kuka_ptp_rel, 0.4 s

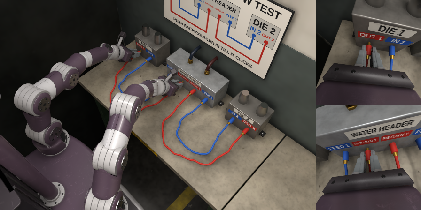R joints -29 42 16 77 79 -21 120, 653 47 56, 79 3 -61, 2 -100 -2, 17. L joints 20 11 82 26 58 18 111, 649 347 54, 79 1 -62, 2 -100 0, 16. Torso joints 643. Base. Camera 41 -517 1117, 36 43 -83, 72 -69 -4

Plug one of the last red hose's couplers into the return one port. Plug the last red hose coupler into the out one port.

R: PTP_REL {A1 0.01, A2 0.06, A3 -0.05, A4 -0.03, A5 0.06, A6 0.01, A7 -0.07}
R: GRIP(0.4)
L: PTP_REL {A1 -0.06, A2 0.86, A3 -1.01, A4 0.06, A5 -0.35, A6 0.01, A7 0.40}
L: GRIP(0.5)
